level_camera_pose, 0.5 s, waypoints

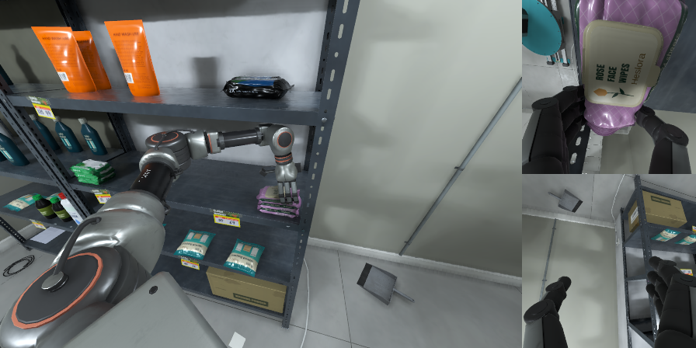R 459 465 -14, -2 61 80, -100 5 -6, 115, tips 0 -67 145, 23 65 146, 0 65 147, -23 65 147. L 115 424 525, 23 97 -6, 21 1 98, 58, tips 0 42 145, 23 -34 147, 0 -33 147, -23 -31 147. Base. Head 39 32. Camera 503, 0 53 85, 100 0 0
R615616246498561580400505494115t500500500i500500500m500500500r500500500 L529606381523597494521501598058t500500500i500500500m500500500r500500500 B500500500 E500500

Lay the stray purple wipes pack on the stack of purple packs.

R615616247498561580400505494115m500501500r500501500 L529606381524597494521501598070t500509501i500488502m500487501r500485502
